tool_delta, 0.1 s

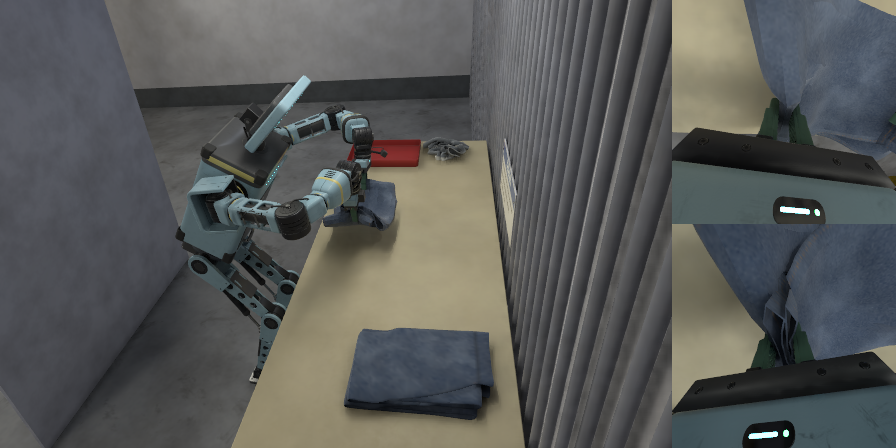R -27 977 1565, 5 99 16, 20 -16 97, 22. L 17 977 1786, -3 98 -18, -22 -18 -96, 15. Base. Camera 1127, -6 54 84, 99 10 0

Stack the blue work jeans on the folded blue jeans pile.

R498504479502500500491 L501505480502499500493
